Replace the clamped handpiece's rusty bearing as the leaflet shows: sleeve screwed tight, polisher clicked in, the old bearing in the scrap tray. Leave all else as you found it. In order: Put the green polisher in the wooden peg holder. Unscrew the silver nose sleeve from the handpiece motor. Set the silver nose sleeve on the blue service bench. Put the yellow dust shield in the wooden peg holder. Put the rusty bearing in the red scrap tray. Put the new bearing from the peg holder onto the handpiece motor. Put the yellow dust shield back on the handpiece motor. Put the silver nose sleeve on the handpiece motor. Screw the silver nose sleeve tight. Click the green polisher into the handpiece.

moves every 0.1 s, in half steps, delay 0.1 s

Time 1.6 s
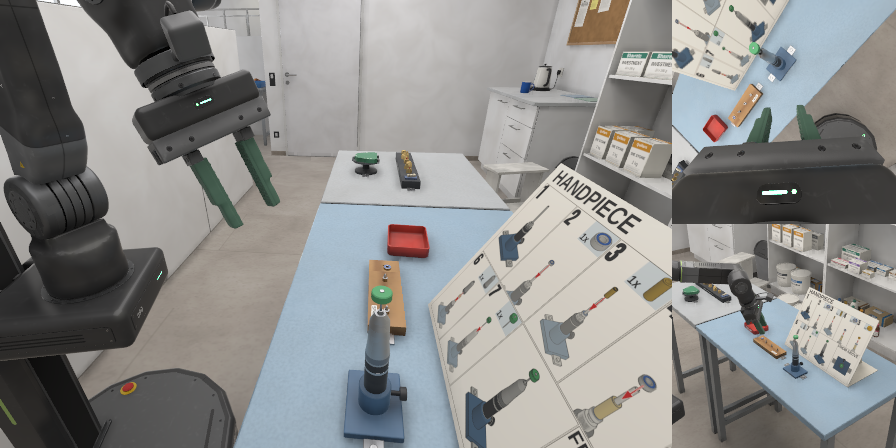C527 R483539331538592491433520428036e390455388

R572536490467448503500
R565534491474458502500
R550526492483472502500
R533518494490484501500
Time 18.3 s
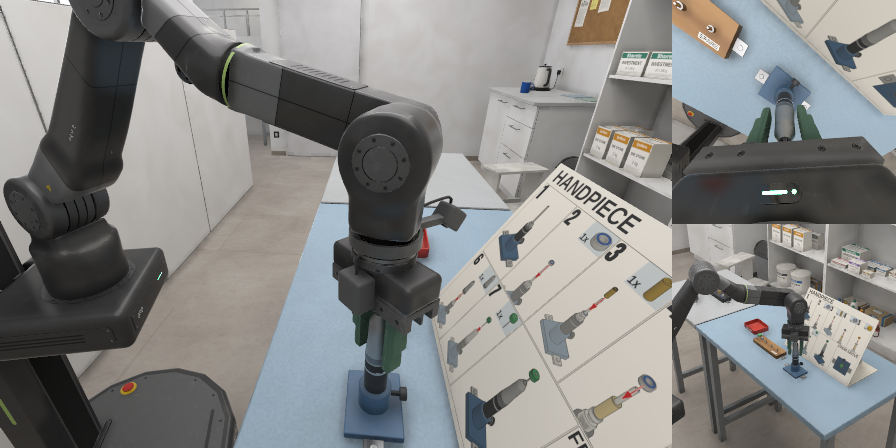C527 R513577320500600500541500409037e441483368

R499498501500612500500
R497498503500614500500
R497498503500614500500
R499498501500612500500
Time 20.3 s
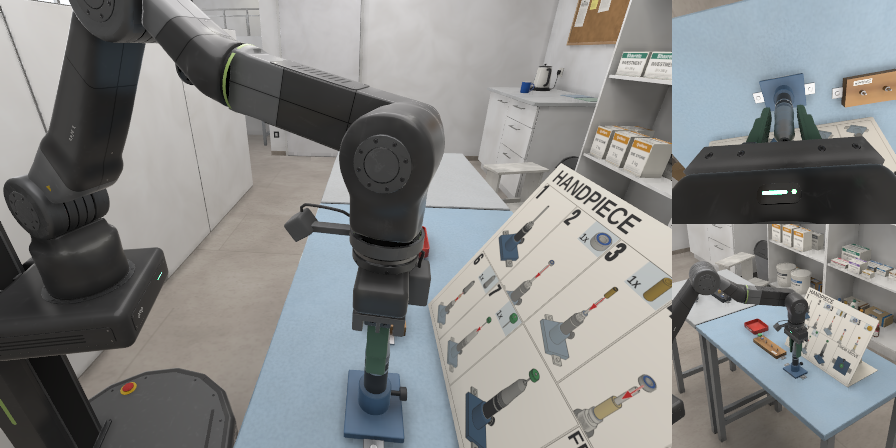C527 R513577320500600500519500598037e441483368

hold
R497498503500500500463
hold
hold
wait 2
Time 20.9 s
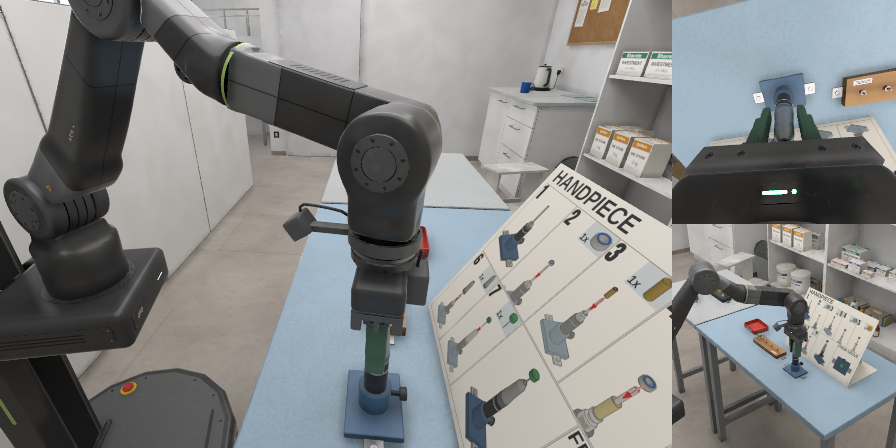C527 R513577320500600500518500598027e440483368

R499498501
R499498501500474500500
R499498501500430500500
R499498501500400500500
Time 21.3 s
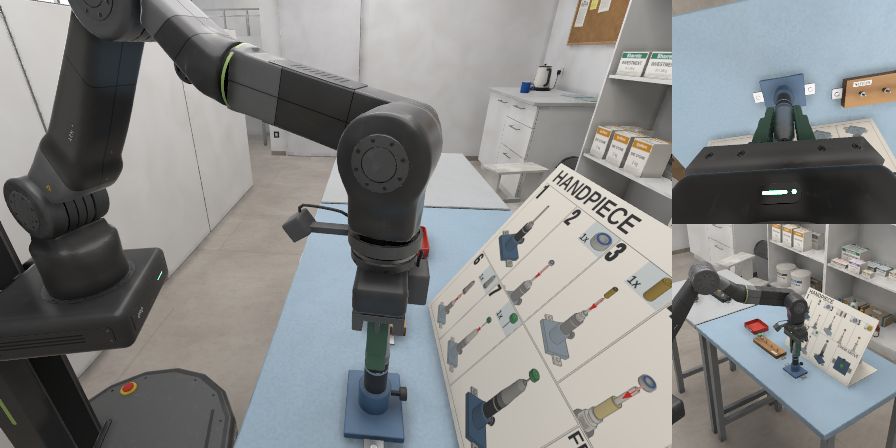C527 R513577320500600500504500600026e441484368

R499498501500390500500
R499498501500388500500
R497498503500386500500
R497498503501386499500
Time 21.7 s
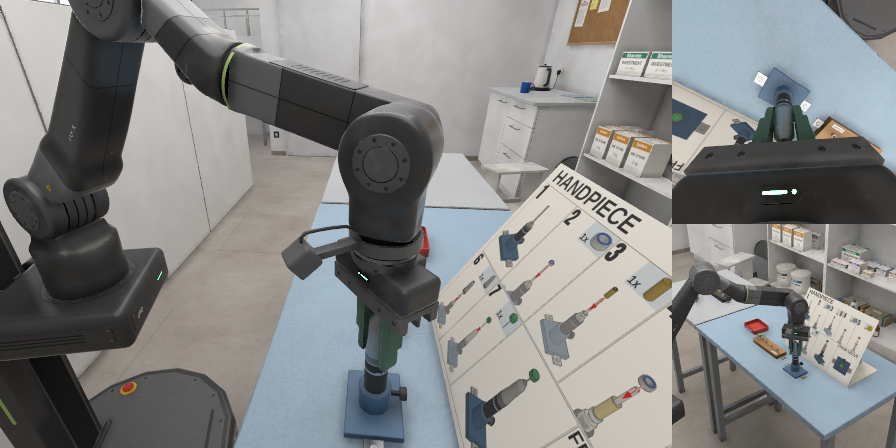C527 R513577320500600500430500571026e441484368

R497498503501388499500
R497498503500388500500
R496498504500388500500
R496498504501388499500
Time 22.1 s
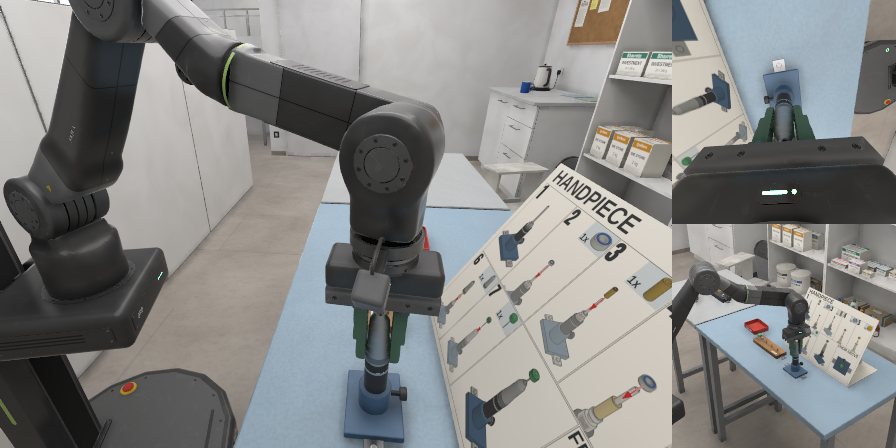C527 R513577320500600500400500496026e441484368

R496498504501388499500
R496498504501388499500
R496498504501388499500
R494498503501386499500
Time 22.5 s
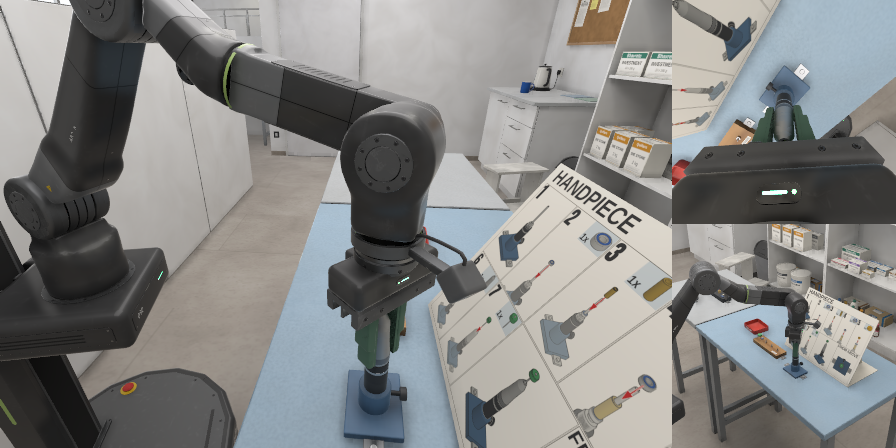C527 R513577320500600500436500423026e441484368

R494498503500386500500
R494498503500388500500
R494498503500388500500
R493498501500388500500
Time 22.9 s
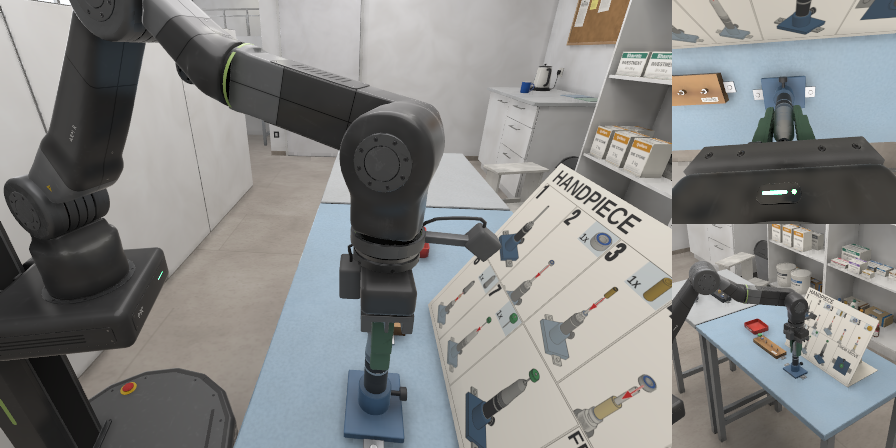C527 R513577320500600500515500401026e441483368

R493498501500388500500
R493498501500388500500
R494498500500388500500
R494498500500388500500
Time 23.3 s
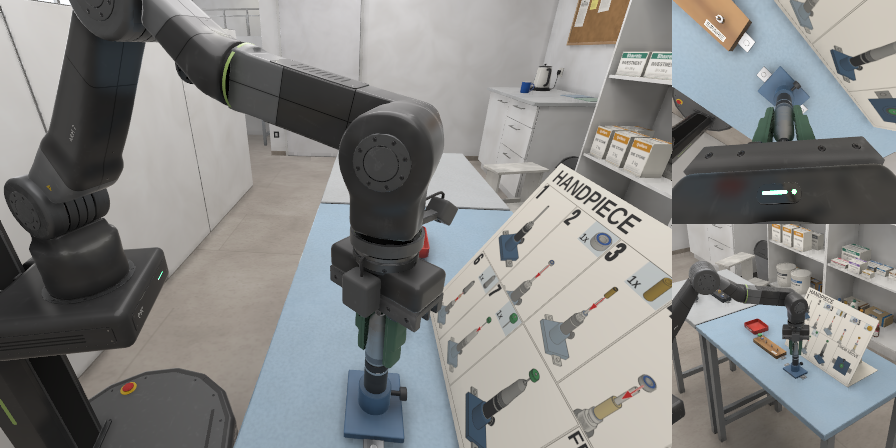C527 R513576320500600500583500445026e441484368

R494498500500388500500
R494498500499388499500
R496498498499388499500
R496498498500388500500
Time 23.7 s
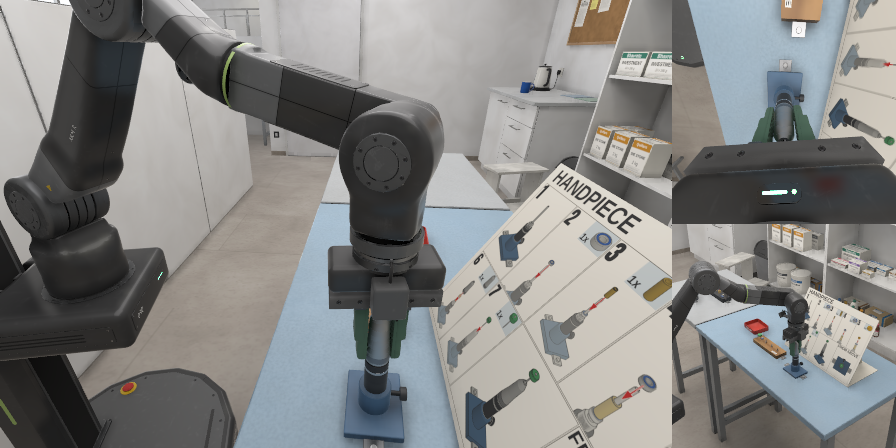C527 R513576320500600500597500525026e441484368

R497498500499388499500
R497498500499412499500
R497498500500456500500
hold
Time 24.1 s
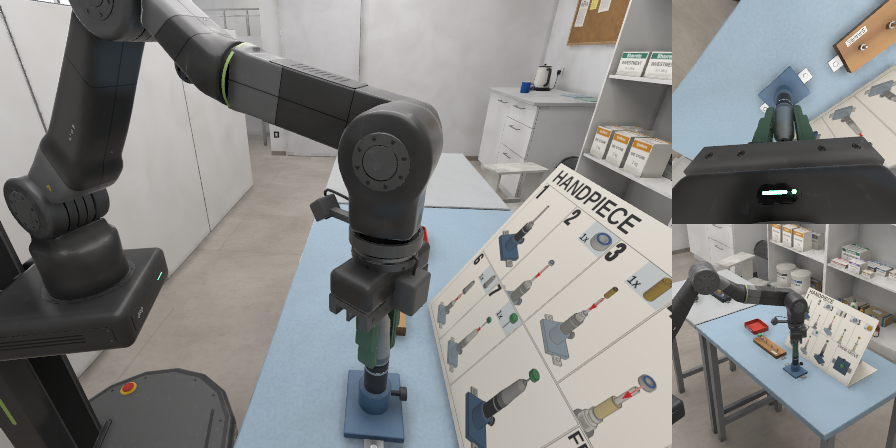C527 R513576320500600500558500581026e441484368

hold
R497498500500502500511
hold
hold
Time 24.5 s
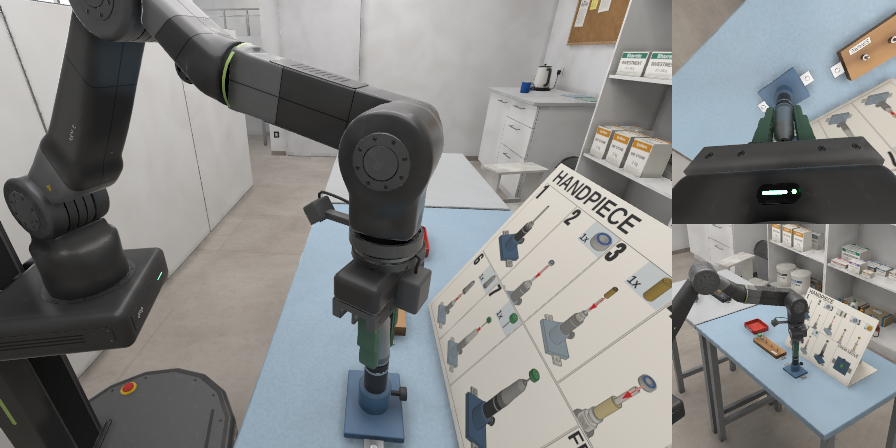C527 R513576320500600500557500582035e441484368

hold
R499498501500508500500
R499498501500546500500
R497498503500588500500
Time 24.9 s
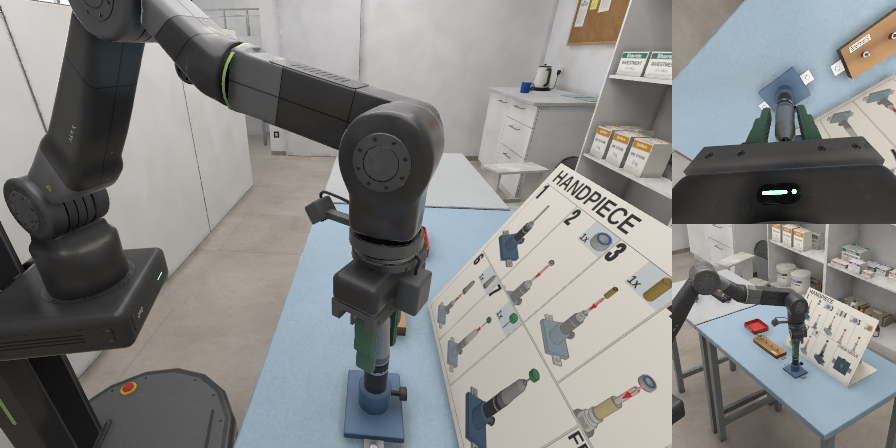C527 R513576320500600500568500573037e441484368

R497498503500608500500
R499498501500612500500
R499498501500612500500
R499498501500612500500
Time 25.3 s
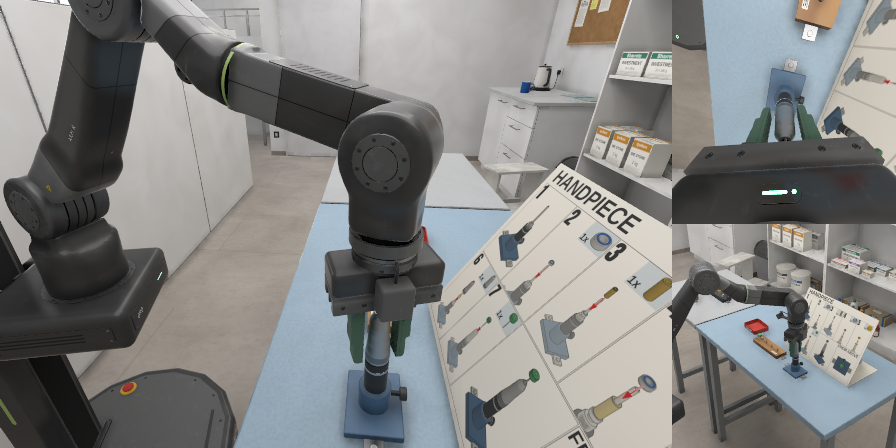C527 R513577320500600500600500500037e441484368

R497498503499612501500
R497498503499612501500
R499498501500612500500
R499496501500612500500
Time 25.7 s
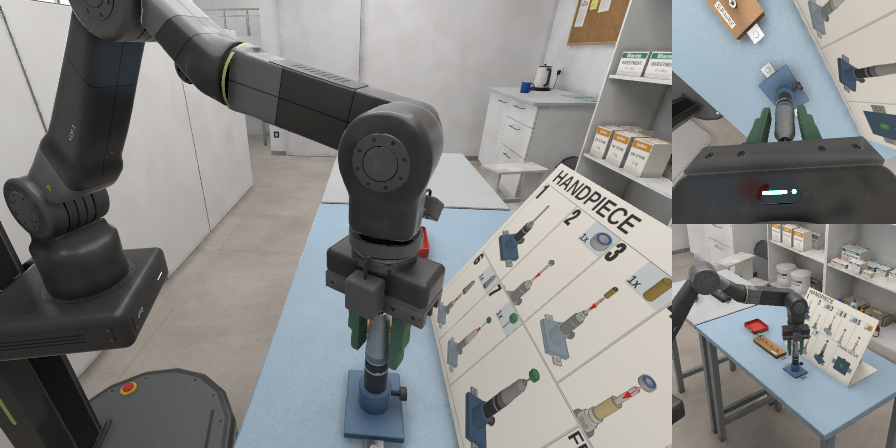C527 R513577320500600500567500426037e441483368

R499498501500612500500
R497498503500612500500
R497498503500612500500
R497498500500614500500
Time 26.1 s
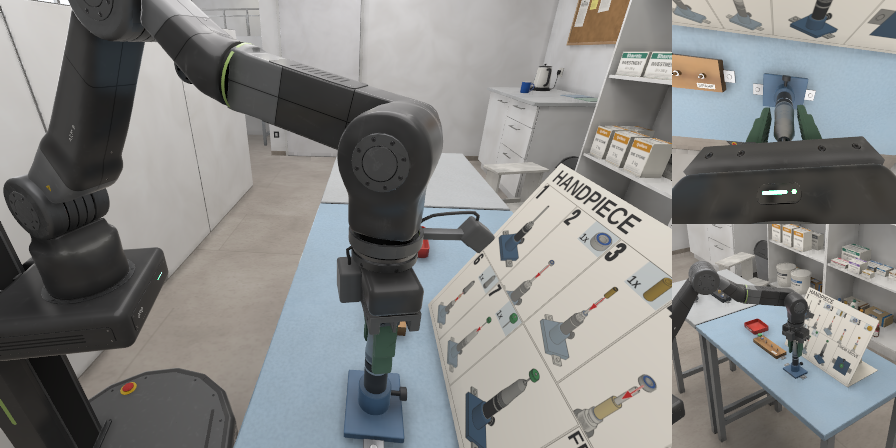C527 R513576320500600500490500400037e440483368

R499498501500614500500
R499498501500612500500
R497498503500612500500
R497498503500612500500
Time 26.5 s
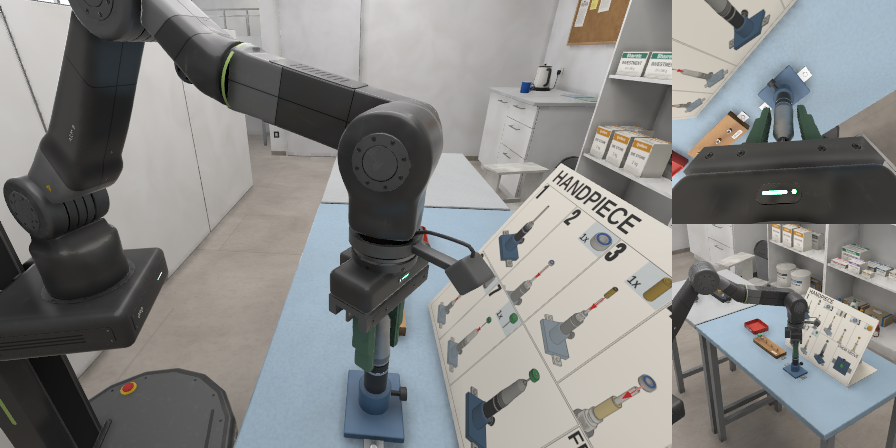C527 R513577320500600500419500441037e441483368

R499496501500612500500
R499496501500612500500
R499498501500612500500
R499500501500612500500
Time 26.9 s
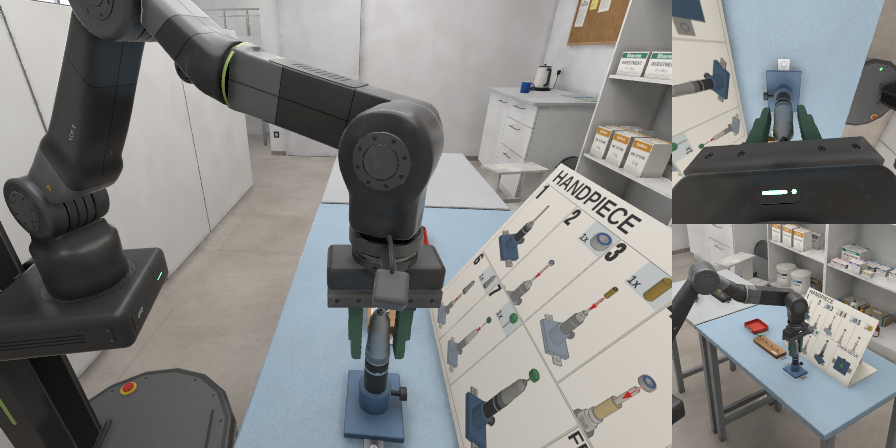C527 R513576320500600500402500520037e441483368

R499498501500612500500
R496498501500612500500
R496498501500612500500
R499498501500612500500
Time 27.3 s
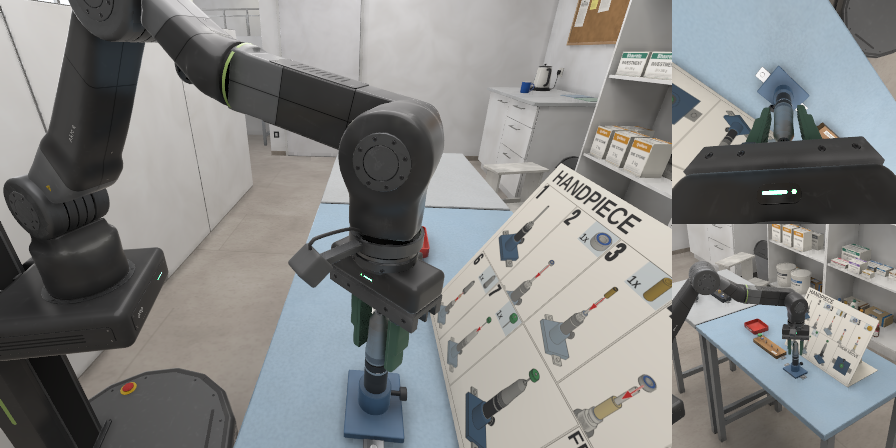C527 R512576320500600500449500586037e441484368

R499498501500612500500
R497498503500606500500
R497498503500566500500
R499498501500524500500
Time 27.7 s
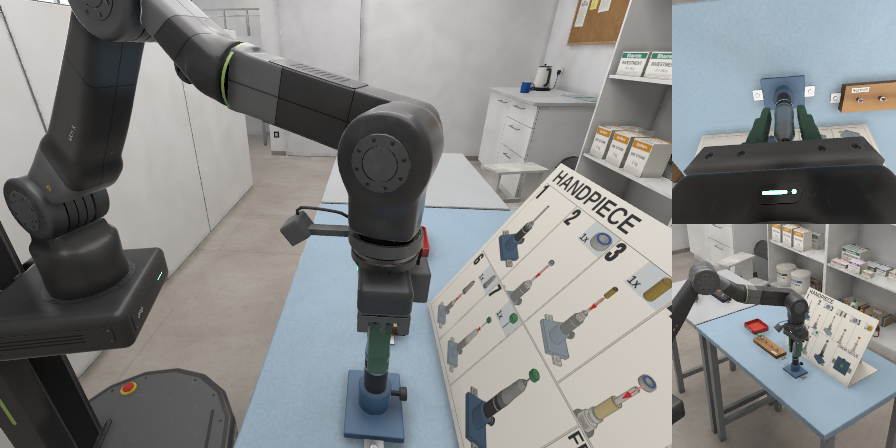C527 R513576320500600501517499599037e441483368

hold
hold
R499498501499498499463
hold
R497496503500500500500
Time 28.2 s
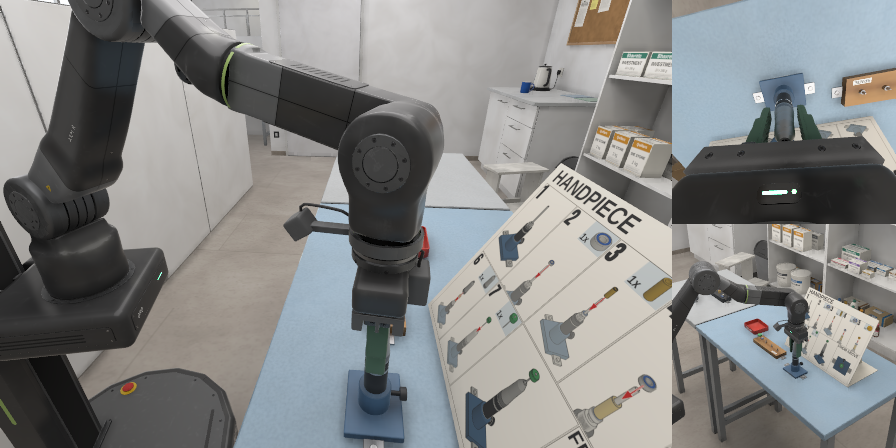C527 R513577320500600500518500598037e441483368

hold
hold
hold
R499498501500492500500
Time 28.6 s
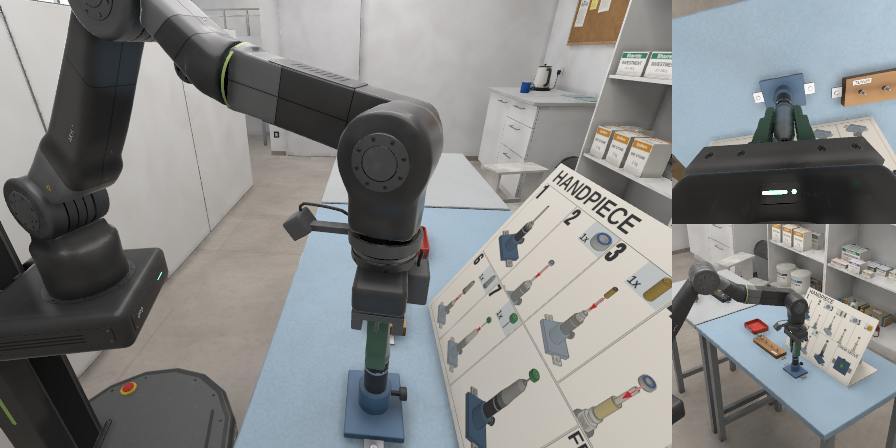C527 R513576320500600500518500598026e441483368

R499498501500454500500
R499498501499412499500
R499498501499392499500
R499498501500388500500
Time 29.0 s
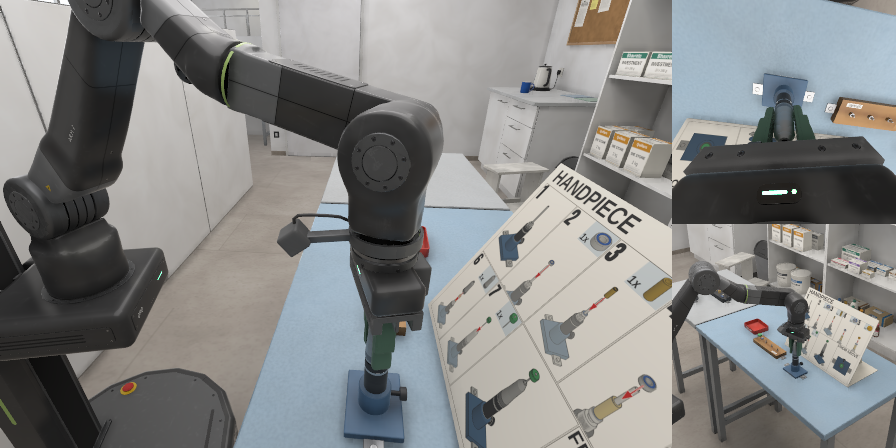C527 R513576320500600500465500594026e441483368

R497498503500388500500
R497498503499388499500
R497498503499388499500
R497498503500388500500
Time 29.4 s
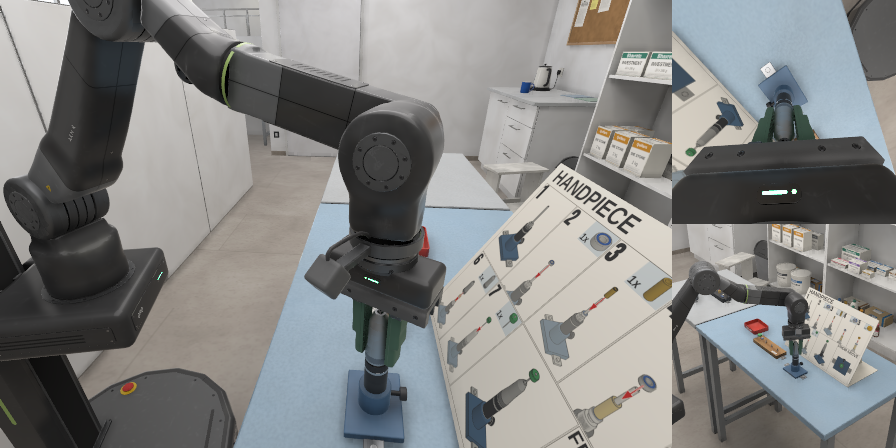C527 R513576320500600500407500537026e441483368

R497498503500388500500
R496498504500386500500
R496498504500386500500
R496498504500388500500
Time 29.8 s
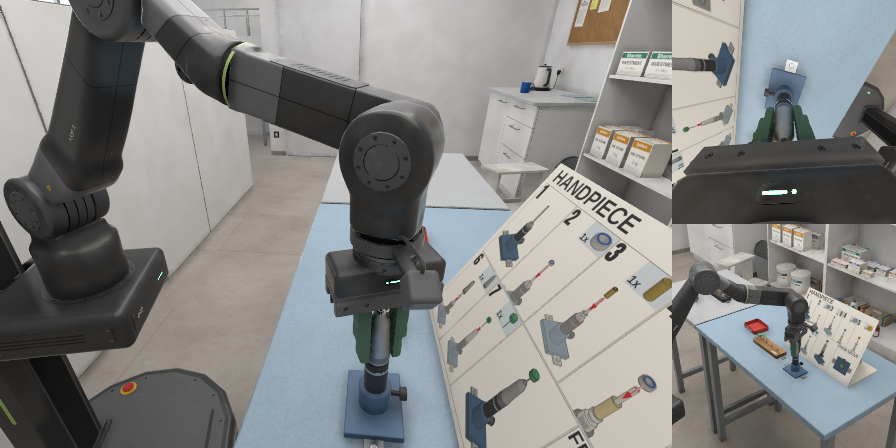C527 R513576320500600499411500455026e441483368

R496498504500388500500
R494498503501388501500
R494498503501388501500
R494498503500388500500
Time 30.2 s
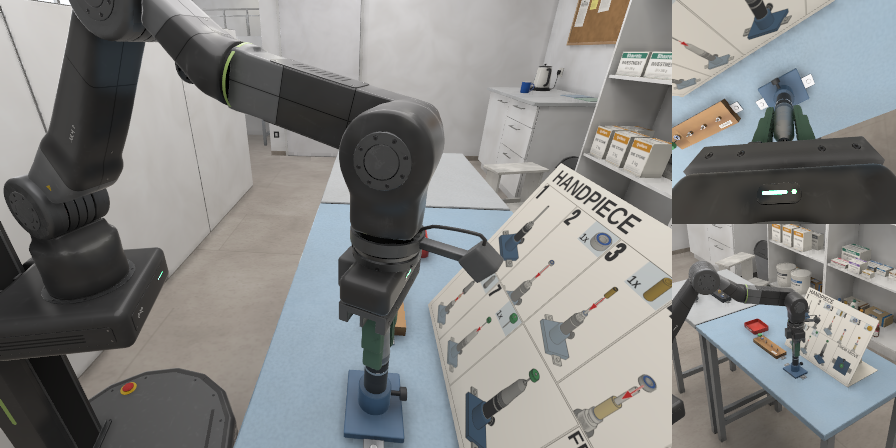C527 R513576320500600500473500404026e441483368

R494498503500388500500
R494498503501388501500
R494498503501388501500
R493498501500388500500
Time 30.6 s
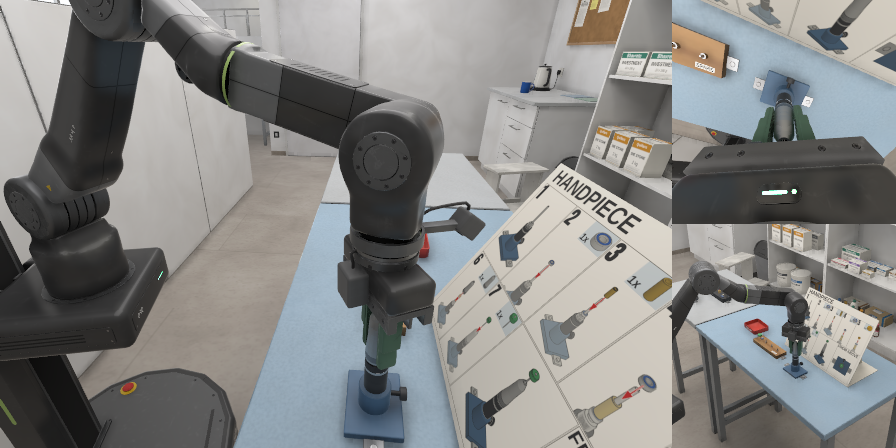C527 R513576320500600500553500415026e441483368

R494498500500388500500
R494498500500388500500
R494498500500388500500
R494498500500388500500
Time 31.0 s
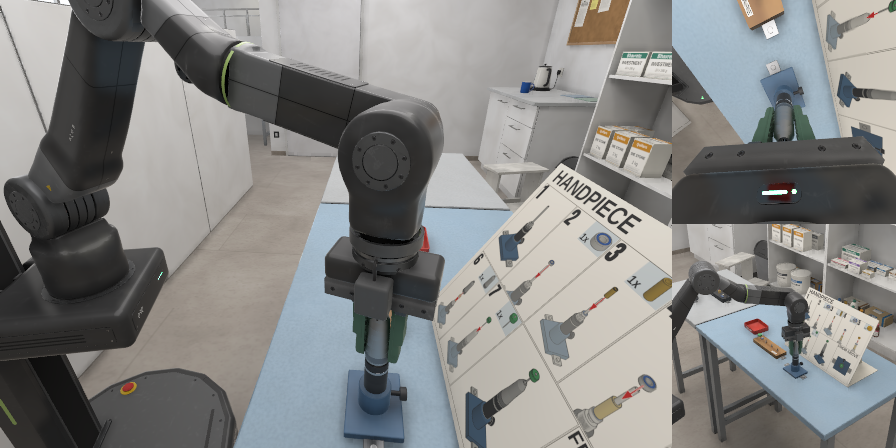C527 R513576320500600501599500483026e441483368

R494498500499388499500
R496498498499388499500
R497498500499386499500
R497498500499394499500
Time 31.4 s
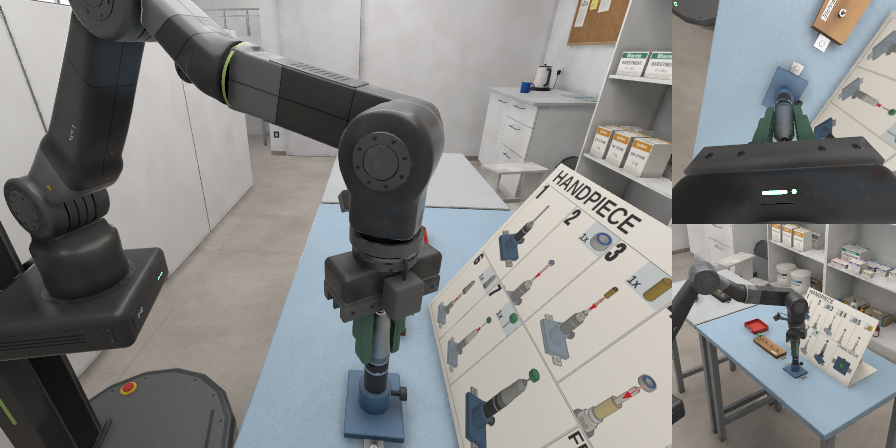C527 R513576320500600500578500562026e441484368

R497498500499434499500
hold
R497498500500496500500
hold
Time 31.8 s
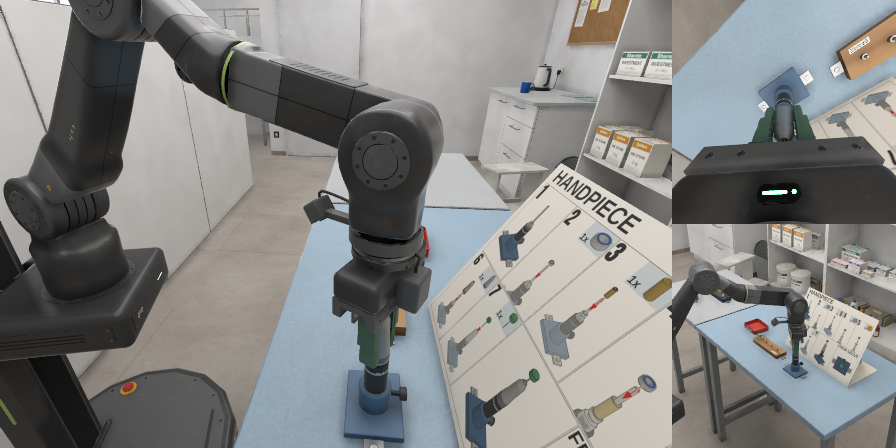C527 R513576320500600500557500582026e441483368

hold
R497498500500502500511
hold
hold
hold
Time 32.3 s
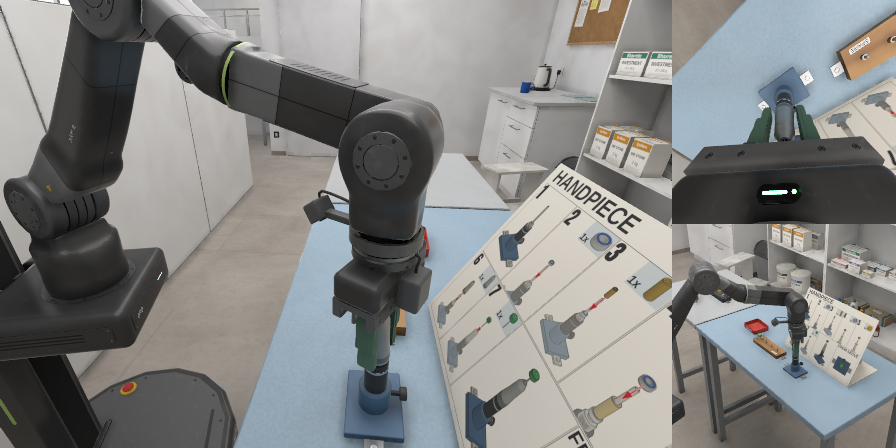C527 R513576320500600500557500582037e441484368

R497498503500508500500
R497498503500546500500
R499498501500588500500
R499498501500608500500
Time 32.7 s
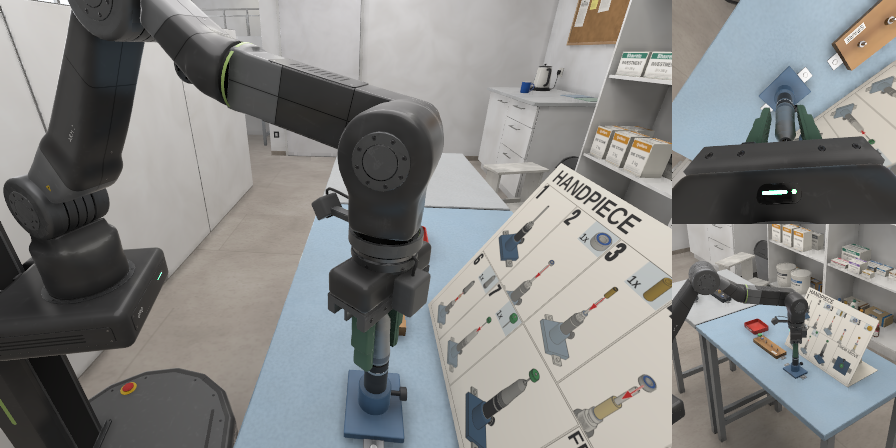C527 R513576320500600500581500559037e441484368

R499498501500612500500
R497498503499612501500
R497498503499612501500
R499498501500612500500
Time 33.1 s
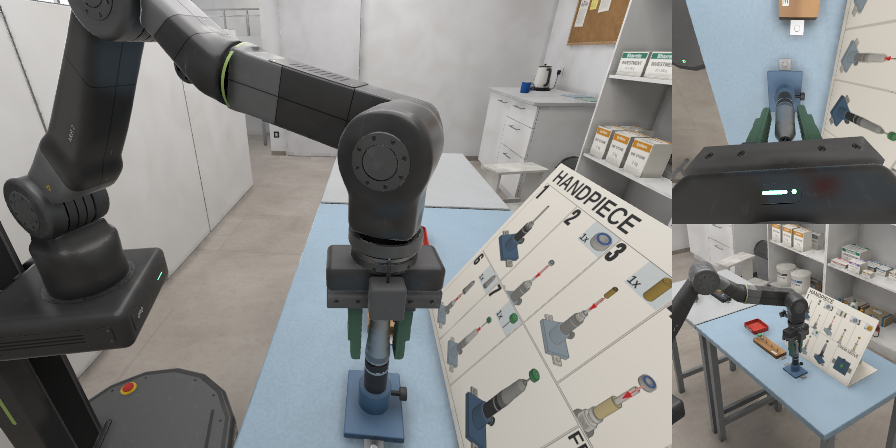C527 R513576320500600500598500480037e441483368

R499498501500612500500
R499498501500612500500
R499498501500612500500
R499498501500612500500
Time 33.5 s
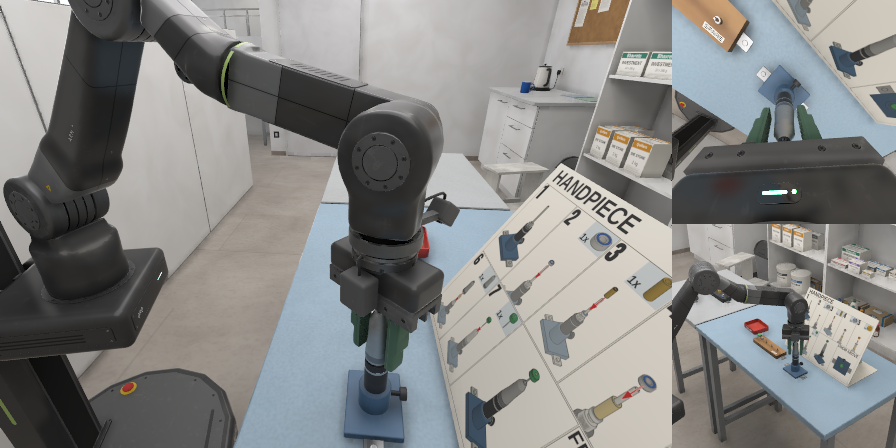C527 R513576320500600500551500414037e441483368

R497498503500612500500
R497498503500612500500
R499496501500612500500
R499496501500612500500
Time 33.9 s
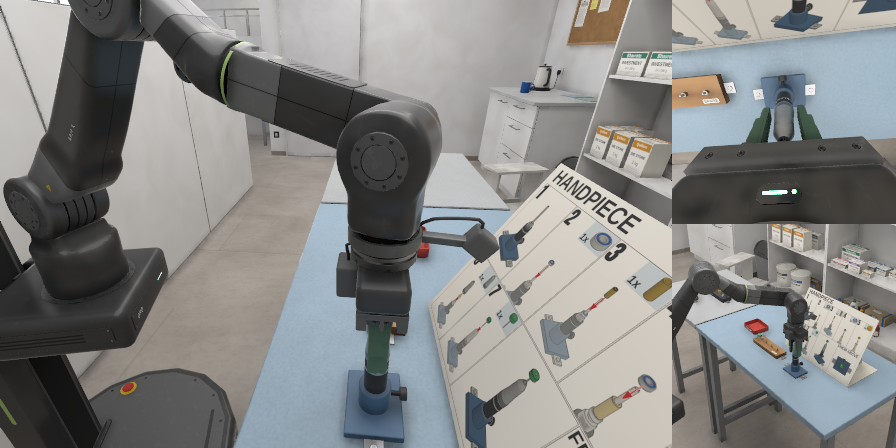C527 R513576320500600500470500405037e440483368

R497498503501612501500
R497498503501612501500
R497498500500612500500
R497498500500612500500
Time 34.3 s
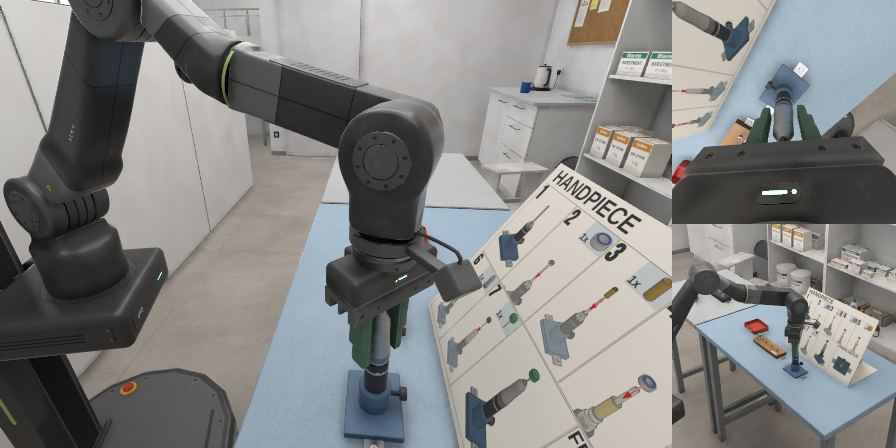C527 R513576320500600500409500458037e441483368

R499498501500612500500
R499498501500612500500
R497498503500612500500
R497498503500612500500
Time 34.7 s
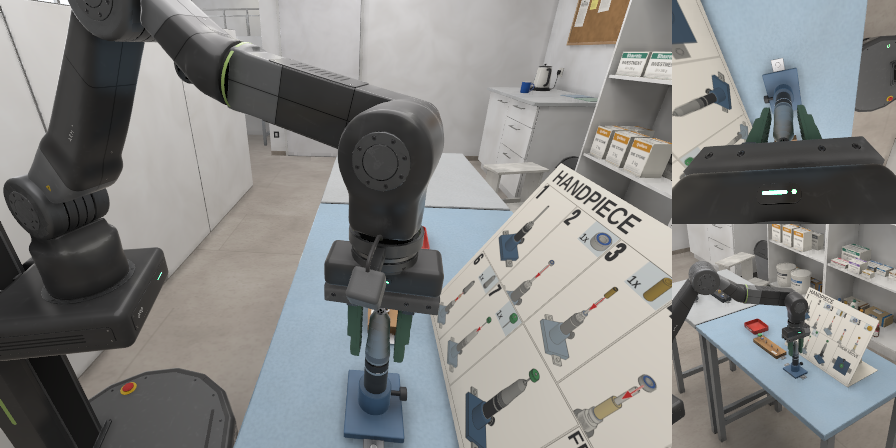C527 R513576320500600500408500539037e440483368

R499498501500612500500
R499498501500612500500
R499498501500606500500
R499498501500566500500
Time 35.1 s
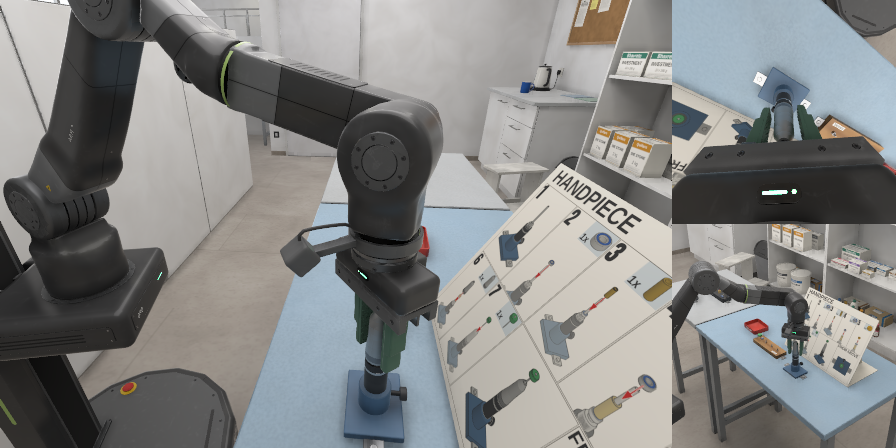C527 R513576320500600500466500594037e440483368

R499498501500524500500
hold
hold
R496498501500498500463
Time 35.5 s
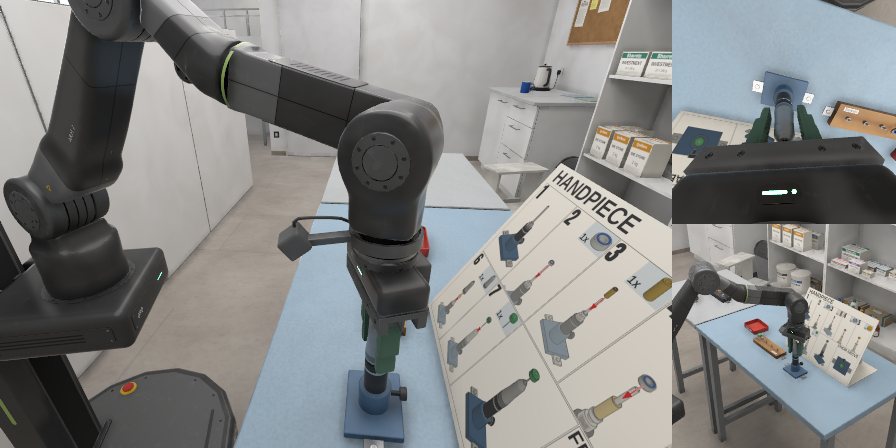C527 R513576320500600500476500597037e441483368

hold
hold
hold
hold
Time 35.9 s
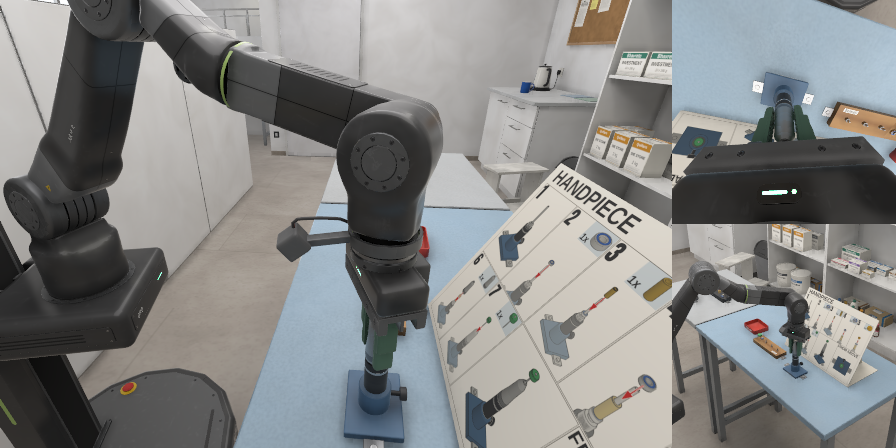C527 R512576320500600501476500597027e440483368

hold
R499498501500494500500
R499498501499458499500
R499496501499420499500
R500496503499402499500
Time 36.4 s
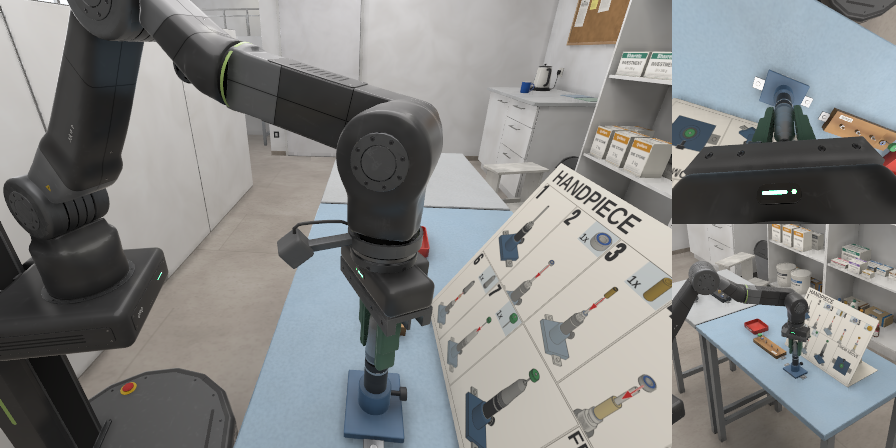C527 R513576320500600500448500585027e440483368

R498496504499400499500
R498496504499400499500
R498496504499398499500
R497496503499398499500
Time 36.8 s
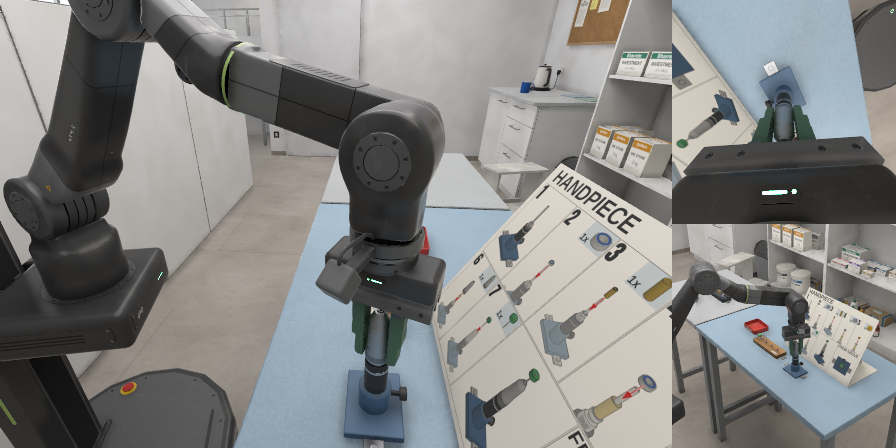C527 R513576320500600500404500527027e441484368

R496496504501398499500
R496494504501398499500
R496494504501398499500
R496494504501400499500
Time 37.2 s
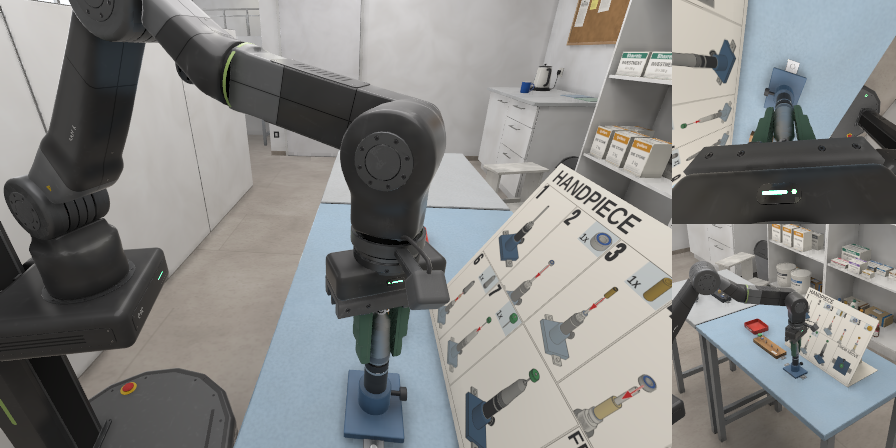C527 R513576320500600500412500453027e441484368

R494494505501400499500
R494494505500398500500
R493494504500398500500
R493494504500398500500
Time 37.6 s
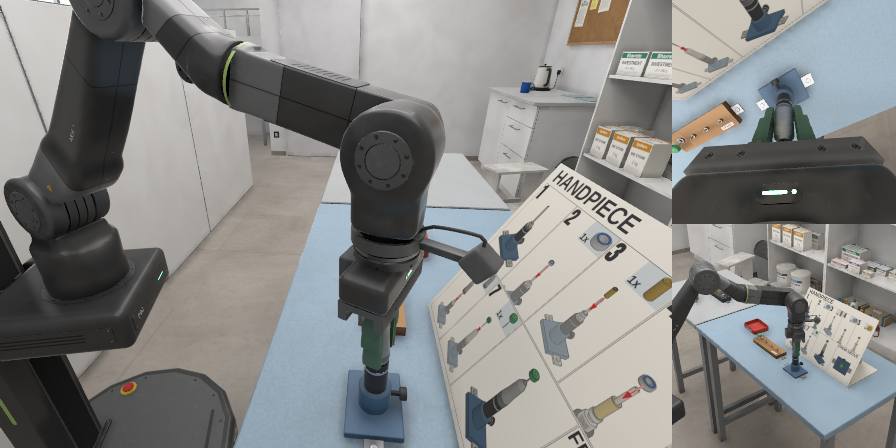C527 R513576320500600500468500405027e440483368

R493494504500398500500
R493492501501398501500
R493494501500406503500
R494498503499442501500
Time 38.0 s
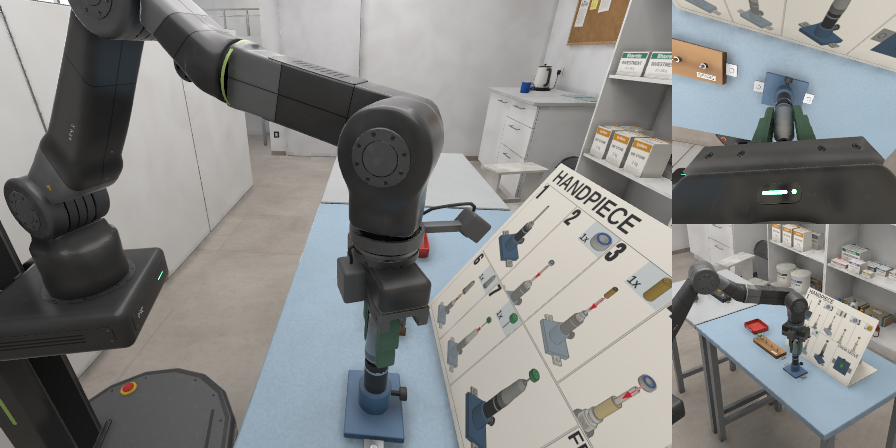C527 R513575320500600500540500408027e440483368

R493498501500478500500
hold
hold
R494480500
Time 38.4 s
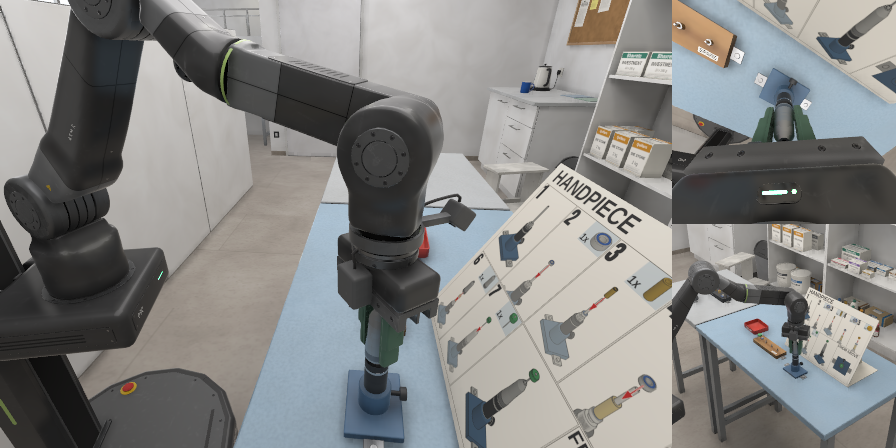C527 R513575320501600500549500413027e440483368

R494462500
R496444501
R496438501
R496436501
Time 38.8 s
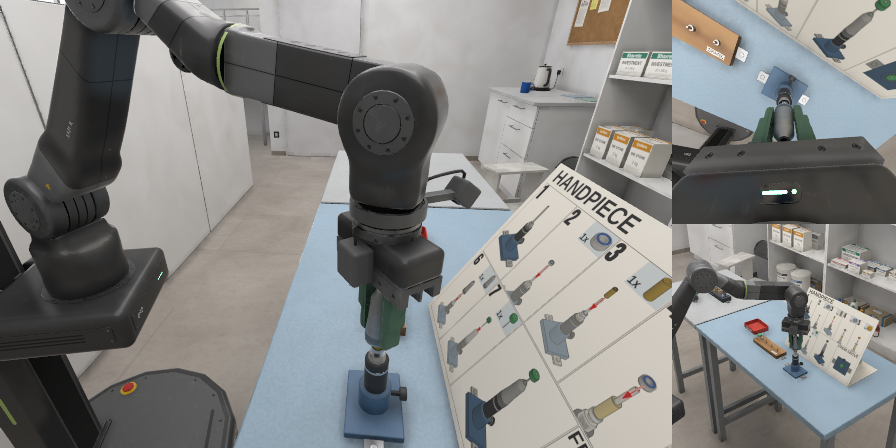C527 R513566320500600500549500413027e438481369

R494438503
R487452515500504500500
R476474530500508500500
R464508550500512500500
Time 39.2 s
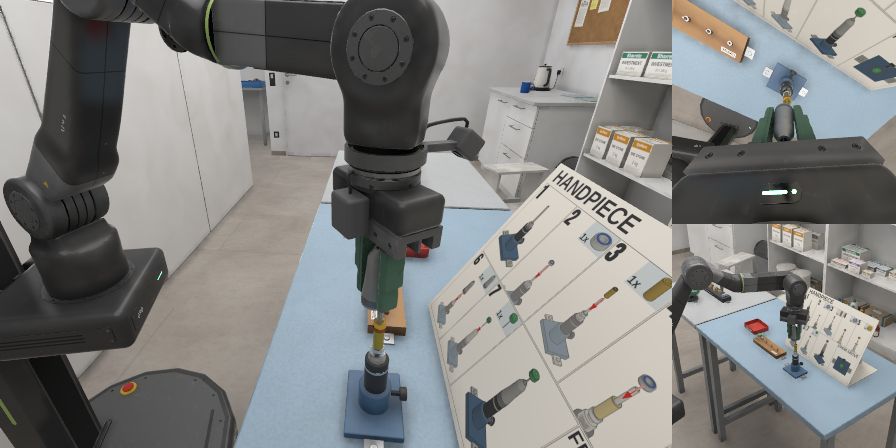C527 R510556323500600500546500411027e433476372

R453540564500516500500
R448564565500522500500
R450574561500528500500
R457584554501530501500
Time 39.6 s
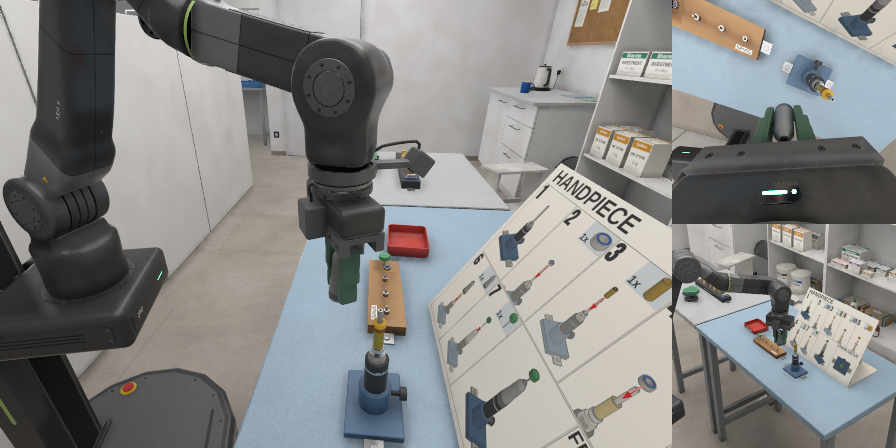C527 R500569336500600500531500405027e427470378

R463590546501528501500
R473590533500524500500
R481584521500518500500
R490570512500512500500
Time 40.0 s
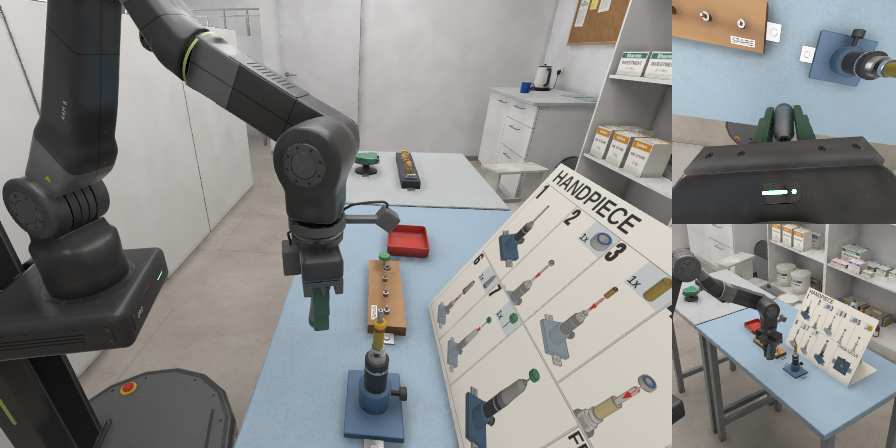C527 R494588343500600500514500401027e431473379

R494550505
R497530503499502499500
R499518501
R499512501
